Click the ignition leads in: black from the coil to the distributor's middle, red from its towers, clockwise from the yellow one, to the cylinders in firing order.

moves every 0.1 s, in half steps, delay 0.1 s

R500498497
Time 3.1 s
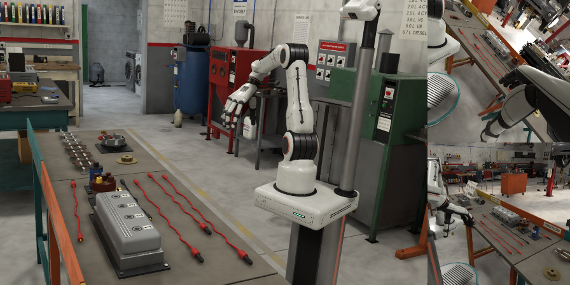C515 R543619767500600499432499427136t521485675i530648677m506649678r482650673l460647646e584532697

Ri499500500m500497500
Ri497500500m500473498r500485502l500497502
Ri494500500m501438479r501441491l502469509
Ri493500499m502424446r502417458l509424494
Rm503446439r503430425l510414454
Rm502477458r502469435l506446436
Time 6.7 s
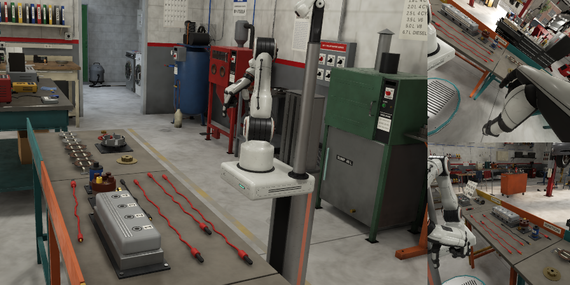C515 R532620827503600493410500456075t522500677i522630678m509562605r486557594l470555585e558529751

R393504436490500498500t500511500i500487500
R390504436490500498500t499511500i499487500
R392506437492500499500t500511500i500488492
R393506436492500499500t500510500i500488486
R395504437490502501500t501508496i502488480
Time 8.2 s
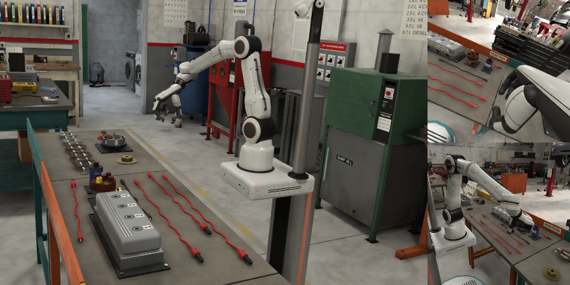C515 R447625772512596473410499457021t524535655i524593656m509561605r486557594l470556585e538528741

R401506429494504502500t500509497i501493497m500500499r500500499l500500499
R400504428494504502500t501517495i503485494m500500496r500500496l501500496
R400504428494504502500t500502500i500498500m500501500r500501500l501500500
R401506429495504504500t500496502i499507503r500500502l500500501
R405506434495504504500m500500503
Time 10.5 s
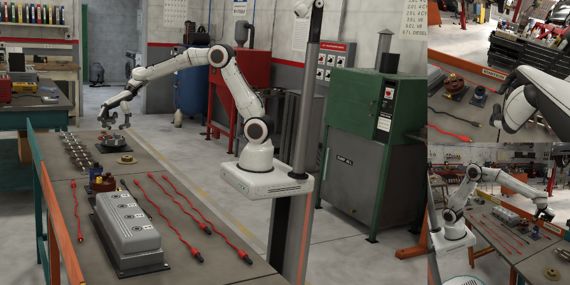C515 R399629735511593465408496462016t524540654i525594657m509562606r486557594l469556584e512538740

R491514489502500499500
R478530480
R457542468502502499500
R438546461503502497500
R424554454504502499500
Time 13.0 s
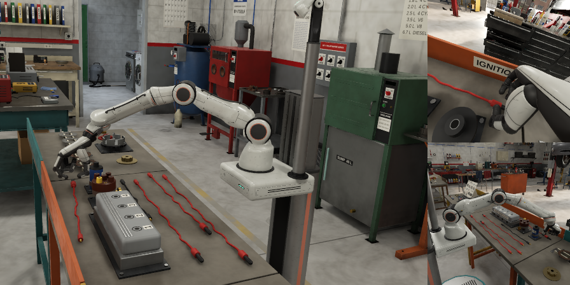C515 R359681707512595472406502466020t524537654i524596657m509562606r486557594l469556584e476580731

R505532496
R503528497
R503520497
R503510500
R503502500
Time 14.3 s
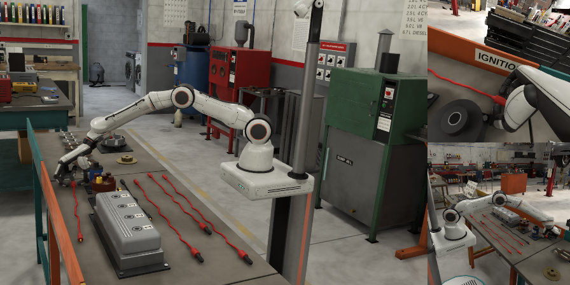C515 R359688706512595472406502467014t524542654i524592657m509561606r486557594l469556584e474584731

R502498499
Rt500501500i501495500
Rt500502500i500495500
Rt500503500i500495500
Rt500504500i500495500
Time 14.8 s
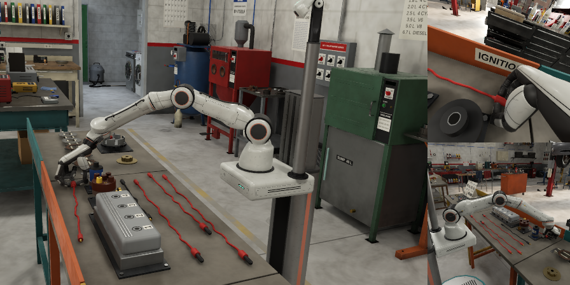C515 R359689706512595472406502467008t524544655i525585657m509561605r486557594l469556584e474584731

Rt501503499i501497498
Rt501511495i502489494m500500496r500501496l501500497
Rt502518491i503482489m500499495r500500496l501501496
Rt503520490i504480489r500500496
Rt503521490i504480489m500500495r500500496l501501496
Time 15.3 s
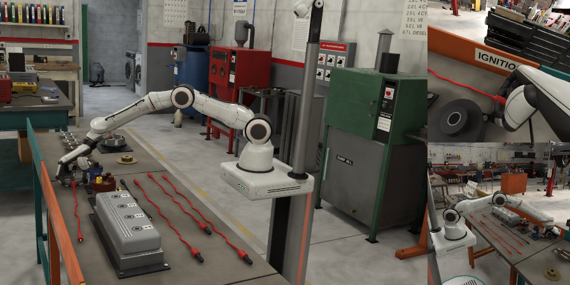C515 R359689706512595472406502467004t524547654i526583656m509561601r486557590l470556581e474584731

Rt503521491i504480489m500500495r500500496
Rr500501496l501501497
Rm500500496r500501496l500501497
Rm500500496r499501496l500501497
Rt503519492i502481490m500500496r499501496l500501497
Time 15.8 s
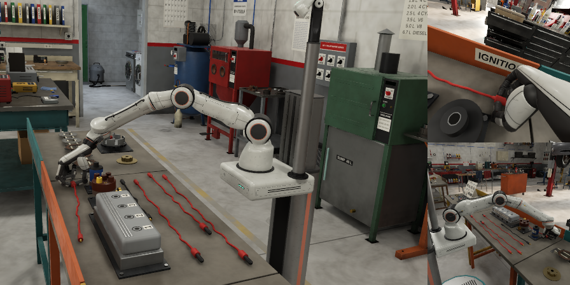C515 R359689706512595472406502467003t524547654i527583656m509561595r486558584l470558576e474584731

R503498500t503514494i502485493m500501496r499501496l500501497
R503500500t502510496i502489495l500501497
R503502500t502507497i502492496m500502498r500502498
R503504500t501506498i501493497m500502498
R503506500t501505499i501495498r500502499
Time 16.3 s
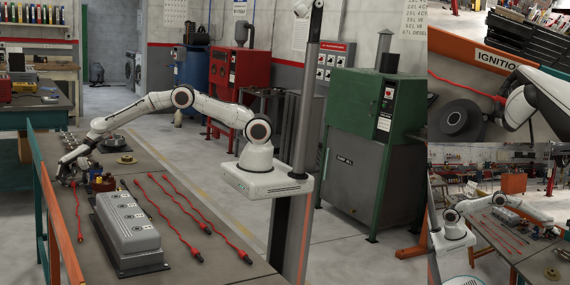C515 R359689706512595472406502467005t524546654i526583657m509563590r486560580l469560572e474584731

R504508499t501504499
Rt501504499i501496498m500500501
Rt501503500i500497499m500500502r500500501l500499501
Rm500500503r500500502l501499502
Rm500499503r500499503l501499503
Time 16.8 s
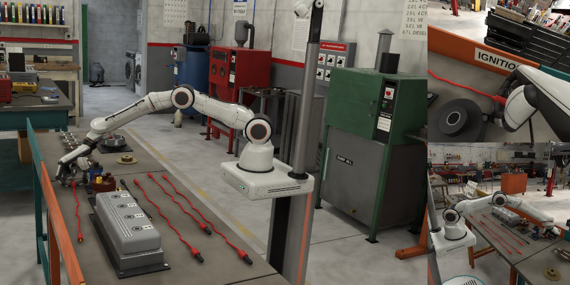C515 R359689706512595472406502467007t525545654i526583656m509564590r486561580l469559572e474584731

Rt500502500i500498500l501500502
R504508499t500501500i500499500m500500499r500500499l500500499
R504510499t500499500i500501500m500501498
Rt500499500r500501498
Rt500498500i500502500
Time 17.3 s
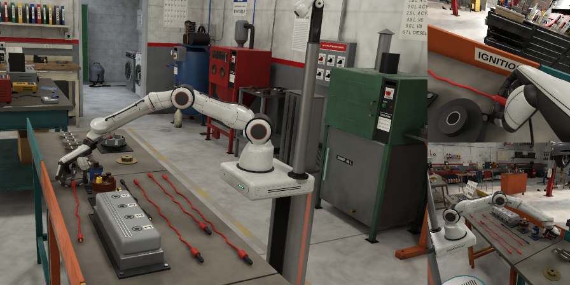C515 R359689706512595472406502467008t525544654i526583656m509564590r486560581l469558573e474584731

Rt500498500i500503500
Rt500495501i499508501m500499502r500499502l500500501
Rt499495501i498510501m500499507r500497504l500500504
Rt499495502i498510502m500498510r500495506l501499504
R504504499500498500500t499496502i499508502m500499510r500498508l501498508
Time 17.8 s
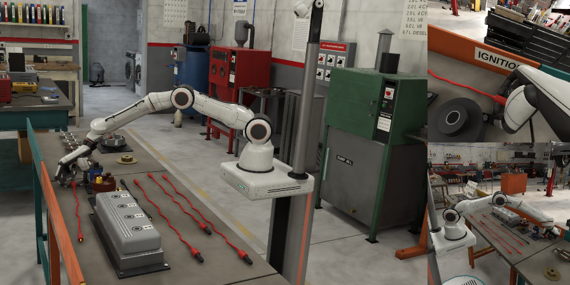C515 R359690706512595472406502467014t525541653i525590655m509562595r486558583l469558575e474584731

Rt499496502i499506502m500500507l501498506
Rt499507501i500498501m500500505r499501507l501498507
Rt500507501
R504504499t500506500i500496501
Ri500496501r500500501
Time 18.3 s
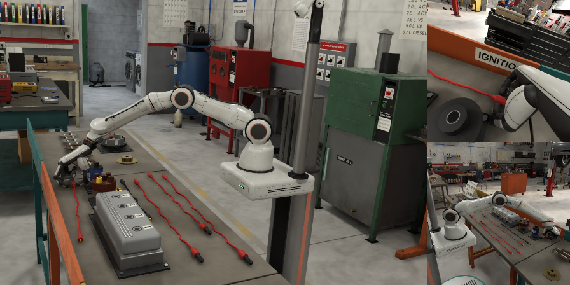C515 R359689706512595472406502466010t525545654i525591656m509561605r486557594l470555585e474584731

Ri501496501
Ri501496500
Rt500502500i501496500
Rt499499500i499500500
Rt500505498i500495498m500500499r500501498l500501498
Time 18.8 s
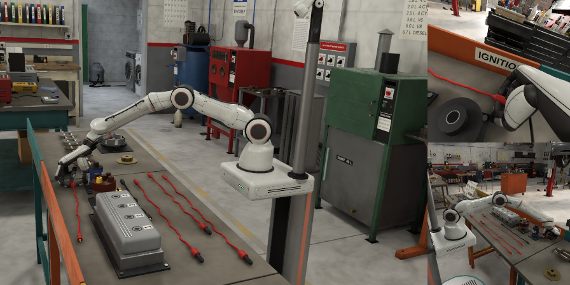C515 R359689706512595472406502466006t525546654i526586656m509561605r486557594l470555585e474584731

Rt501513495i502488494m500500496r500500496l501500496
Rt503520491i504481490m500500495r500500496l501501496
R503498500m500500495r500500496l501501496
R503492500501500502500t502519491i503481490m500500495r500500496l501501496
R502478499504500502500t502516493i502483492m500500496r500501496
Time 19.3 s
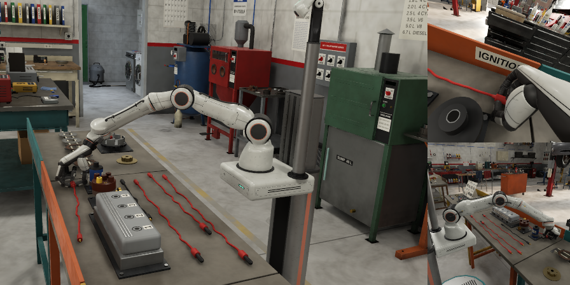C515 R359690706512595472406502466003t525549653i527585655m509561599r486557589l470557580e474584731

R502462499505500503500t501512496i502487495m500500496r500501496l500501497
R503446500507498505500t501509497i502490496m500500496r500501496l500501497
R503432500509494508500t501508497i502491496m500500496r500501496l500501497
R501418502511490509500t501511495i502488494m500500496r500501496l500501497
R504404502513486512500t501513494i502486493m500501497l500501497
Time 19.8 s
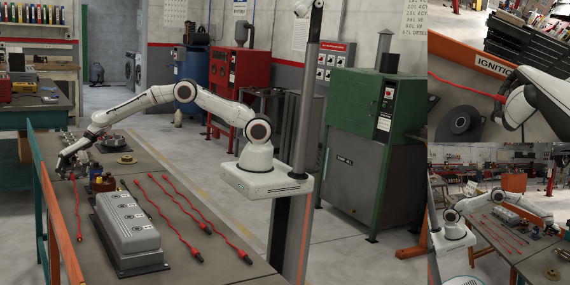C515 R359677707507597478407499463004t525548654i526585656m509562592r486558582l470558575e479573729

R505390503514482517500t502515493i503484491m500502498r499502498l500501498
R507380505514478520500t502517492i503482490m500502498
R506380508512476521500t503519491i504480489r499502499
R508380509512472524500r500502499
R508378509514470525500
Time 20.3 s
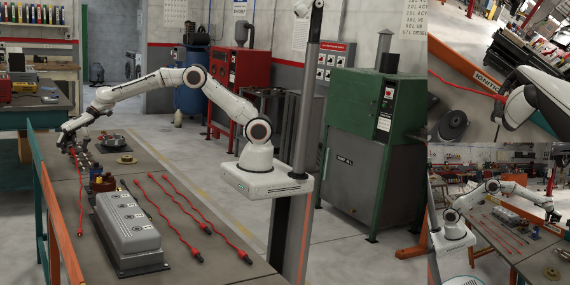C515 R359647709492599491417488446004t525549653i525584656m509564589r486560580l469559572e489557729

R509378511514472525500
R508378512511474525500
R509378514511476525500
R509380514512478524500
R509380514512480524500
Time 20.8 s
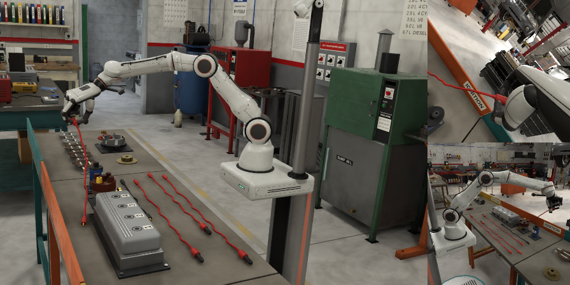C515 R359613713468595498438477425004t525549653i525584656m509564589r486561579l469559572e500546730

R510380515512484524500
R510380518509486523500
R510380515509488523500
R510386515511488522500
R512388514510490521500
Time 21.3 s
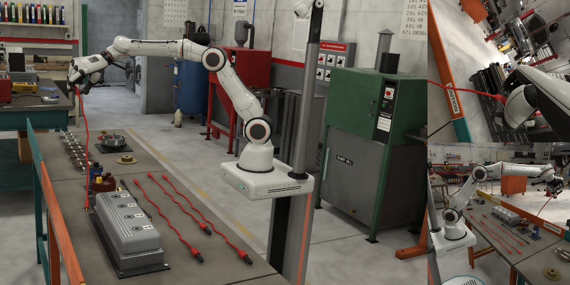C515 R359581717447585502455473415004t525549653i525584656m509564589r486561579l469559572e507540731

R512396514510492518500
R512406514510492518500
R510416512509492516500
R511426509507494515500
R511438507505496512500
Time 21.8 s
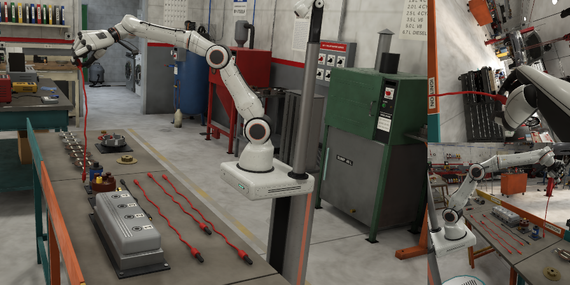C515 R361554721433574504467475409004t525549653i525584656m509564589r486561579l469559572e510538732

R511452507503498510500
R510464505504498507500
R507474502
R506484500501500502500
R504490502500500503500
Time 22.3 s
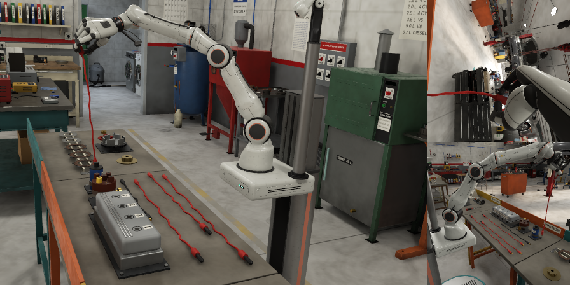C515 R362544722428569505470475408004t525549653i526584656m509564589r486561579l469559572e511538732

hold
hold
hold
hold
hold
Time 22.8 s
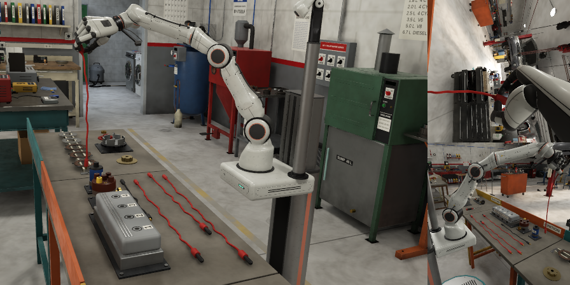C515 R362543723427568505471475408004t525549653i526584656m509564589r486561579l469559572e511538732

hold
hold
R510496502503498500500
R516496507503494500500
R527496514506492500500
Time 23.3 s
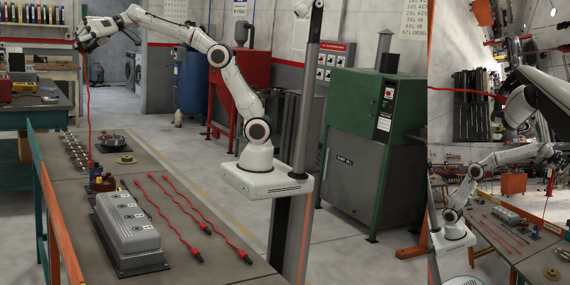C515 R363543723427568504472476407004t525549653i526584656m509564589r486561579l469559572e512537732

R535496520508488501500
R548494522511484504500
R558496525514480504500
R572500526515476503500
R583502527518472503500
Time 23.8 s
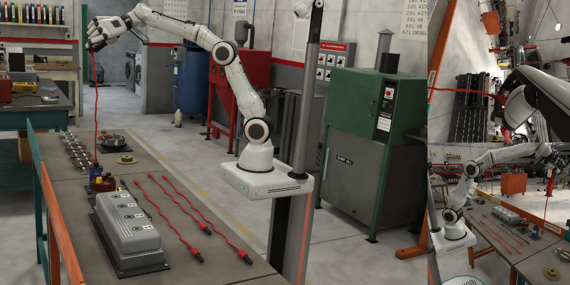C515 R374542729424565500487485402004t525549653i526584656m509564589r486561579l469559572e520533734

R594506525519468504500
R605510521521464506500
R611516514521462506500
R612520502519462504500
R607528488517460504500
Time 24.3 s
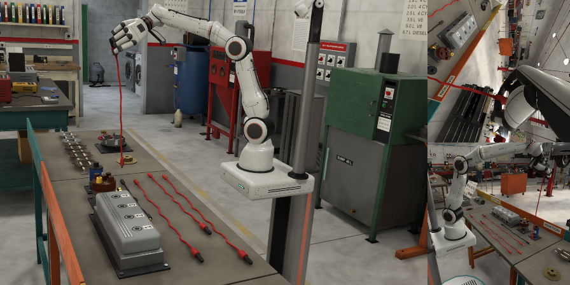C515 R401545734420559487518503402004t525549653i526584656m509564589r486561579l469559572e536527732

R601534474514460504500
R597540460513460502500
R589542448510460502500
R582548436507458502500
R573550428506458500500
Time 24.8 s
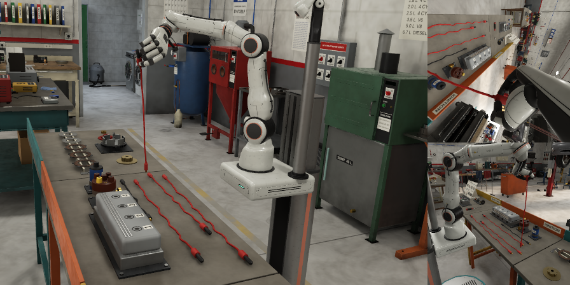C515 R427554723424555465551517415004t525549653i526584656m509564589r486561579l469559572e550524726

R566552420506456500500
R561552414503456500500
R557556410504456499500t502519492
R553556408504454499500
R549558409506454498500
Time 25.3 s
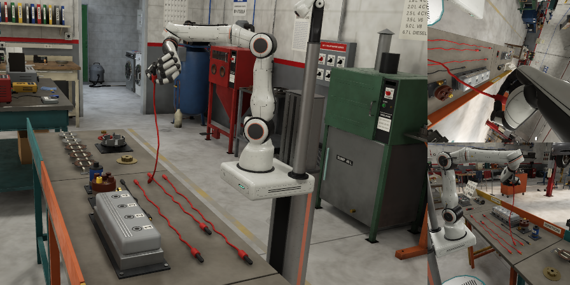C515 R445569700440555442578523442004t525549653i526584656m509564589r486561579l469559572e555524723

R546560409510454497500
R549564409513454497500
R547566410515456496500
R547568413518460493500
R545570414522462492500
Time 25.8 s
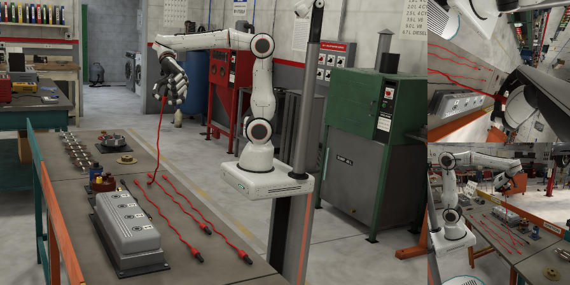C515 R460586674468563429595526480004t525549653i526584656m509564589r486561579l469559572e551524722

R545574417526464494500
R542578417529466494500
R542580417529470494500
R541580418532474494500
R541582421533478496500
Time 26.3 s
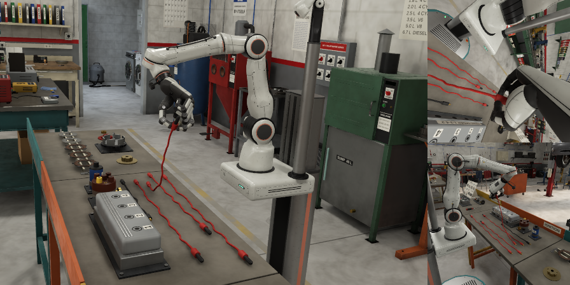C515 R473608652493581442596520517004t525549653i526584656m509564589r486561579l469559572e540526714

R538584421531482497500
R538586424531484497500
R536588425533486498500
R536592425535490502500
R535592426535494504500
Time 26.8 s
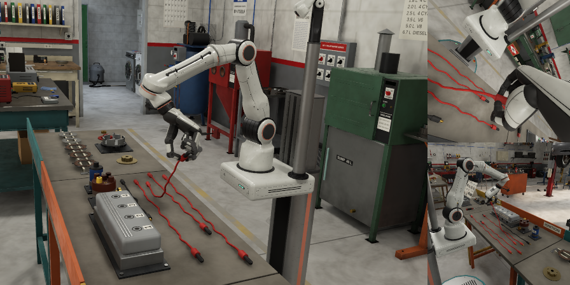C515 R484634632502596472592509538004t525549653i526584656m509564589r486561579l469559572e527534694

R534592429535494504500
R534592432535496507500
R532592439532498510500
R530588443527498511500
R527582448525498511500
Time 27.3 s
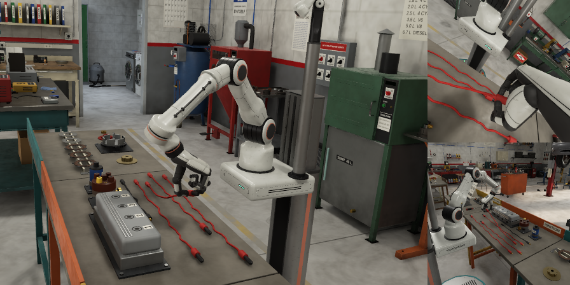C515 R493660616497600506590500543004t525549653i526584656m509564589r486561579l469559572e521554667

R524576454522500510500
R519566460518502509500
R517558467515500508500
R512546474509500508500
R510534481505500506500
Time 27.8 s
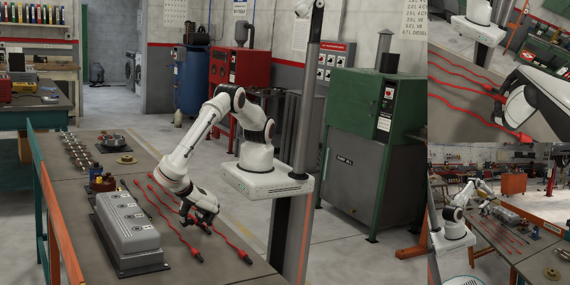C515 R498679605489596526590498544004t525549653i526584656m509564589r486561579l469559572e521575651

R505524488
R504518492t502517493i504482490
R502510496498500501500t501515494i503483491
R503504497t501510496i501487493m500501499r499501498l500501499
Rt501506498i500491495
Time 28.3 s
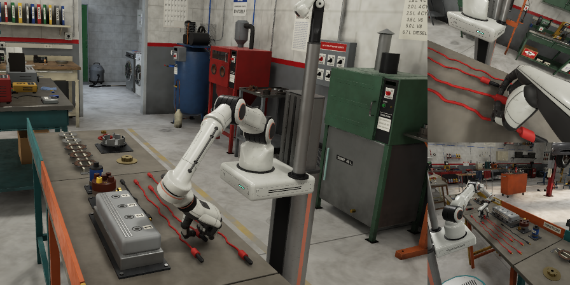C515 R500685602487595528590499544004t524549654i526584656m509564589r486561579l469559572e521580648

Rr500500499
hold
hold
hold
hold
R500498506t501508497m500499501r499500501l501499501
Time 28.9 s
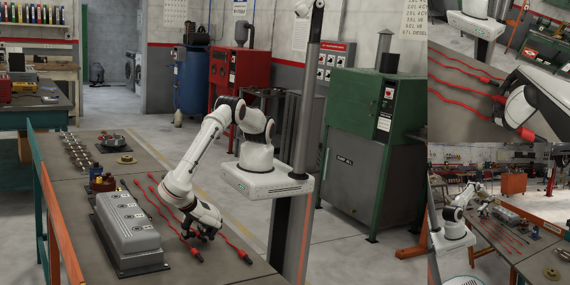C515 R500685602487595528590500544006t524547654i526584655m509565588r486561578l468560571e521579648

hold
hold
hold
R497506503
R495516504
R498518504
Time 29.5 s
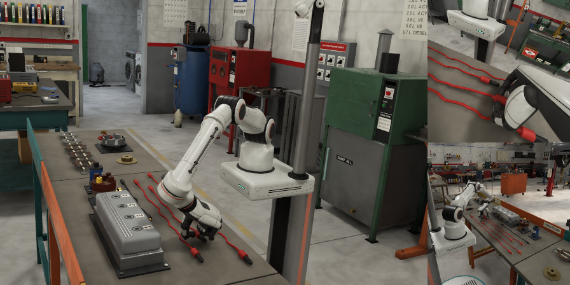C515 R499686602487595528590500544006t524547654i526584655m509564589r485561579l469559572e521581648

R501510504
R501502502
Rt501510496i501491496
hold
hold
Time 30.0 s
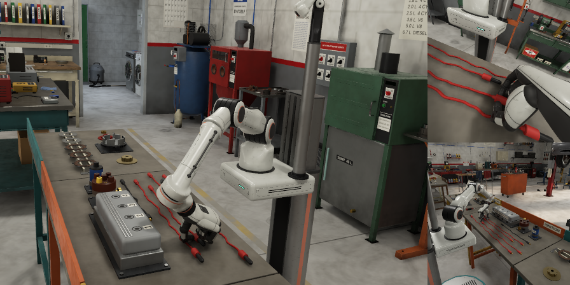C515 R499689602487595528590500544006t524547654i525584656m509564589r485561579l469559572e521581648

hold
Rt501508497i501493497m500500502r500500501l501499501
Rt500501499i500500499m500499508r500500504l501498505
R500496503t500495500i499507500m500498512r500497511l501497509
R500492503t500493501i499508501m499501510r500497512l501497510
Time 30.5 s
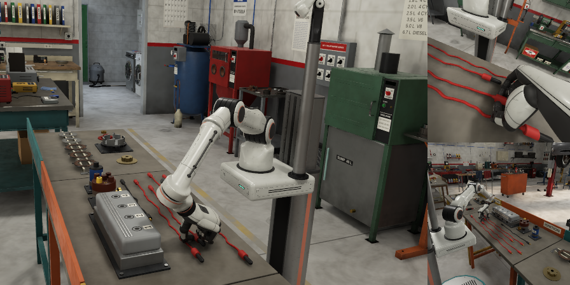C515 R499689602487595528590500544007t524546654i525587656m509562596r485560585l469557577e521581648

R500474503t500492501i499508501m500500504
R500454506498504501500t500496501i500503501m500500503r500499504
R488440520491516502500t500499500m500500503l501500501
R474440538484530503500i500499500m500499504
R460454555478540505500
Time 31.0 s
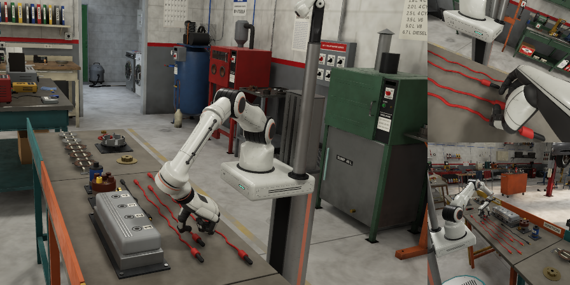C515 R496677606488596523594504533017t524540655i525594657m509562604r486557593l470555584e520568655

R454472563472546508500
R452486570469546510500
R450492574469546513500
R451498575470544515500
R452500577469544516500
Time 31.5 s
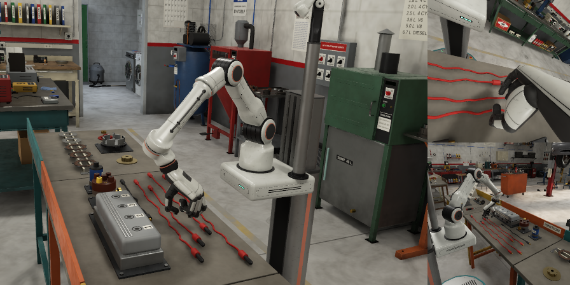C515 R482674622483599502598517487017t524540655i524593657m509562605r486557593l470555584e518545681

R454504578470546517500
R454506576470546517500
R453506574473546518500
R453504574474546519500
R454502573477548519500
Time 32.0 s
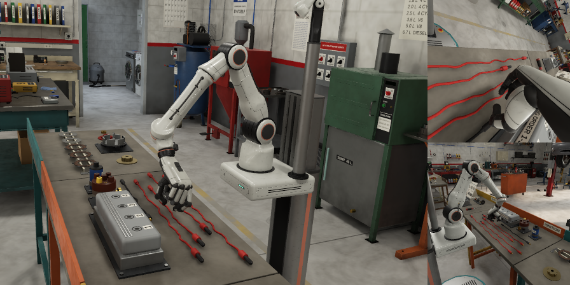C515 R468676641465593487578521441017t524540655i524593657m509562605r486557593l470555584e523533702

R453502574480550520500
R451500575483550520500
R453498574486550520500
R456496572490548519500
R457494567491546518500
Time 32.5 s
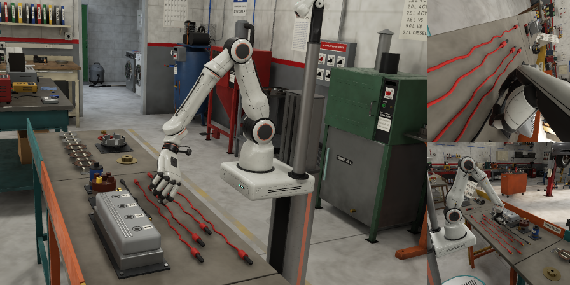C515 R453676662445584495538519410017t524540655i524593657m509562605r486557594l470555584e529529713

R459492563494544518500
R462492561497542515500
R465490558497542515500
R467490557497540515500
R467490557499540514500
